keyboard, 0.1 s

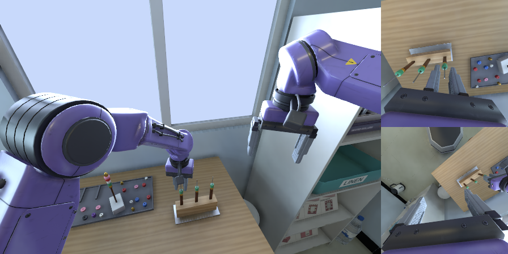R 202 251 301, 0 100 0, -97 0 25, 94. L -37 512 414, 0 100 0, -99 0 12, 24. Base. Camera 699, 0 51 86, 100 0 0

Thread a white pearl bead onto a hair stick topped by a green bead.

L> a10 r12 w2 e3
